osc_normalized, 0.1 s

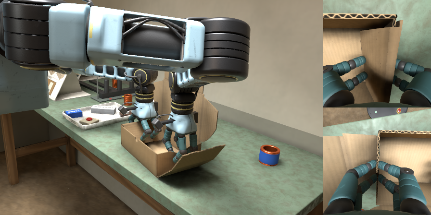R 457 -118 50, 2 -1 -100, 3 100 -1, 0, tips 19 -7 130, 19 7 125, -19 7 130, -19 -5 130. L 471 94 19, 0 0 -100, 7 100 0, 37, tips 19 25 109, 19 -28 112, -19 -28 112, -19 25 110. Base. Camera -54 -715 454, 56 76 -32, 81 -58 4

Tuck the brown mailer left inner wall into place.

[0.000, 0.000, 0.000, 0.000, 0.000, 0.000, 1.00, 0.000, 0.000, 0.000, 0.000, 0.000, 0.000, 0.000, 0.000, 0.000, 0.000, 0.000, 0.000, 0.000, 0.003, -0.023, 0.000, 0.000, 0.000, 0.52, 0.000, -0.028, -0.016, 0.000, 0.056, -0.025, 0.000, 0.051, -0.026, 0.000, -0.048, -0.023, 0.000, 0.000, 0.000]
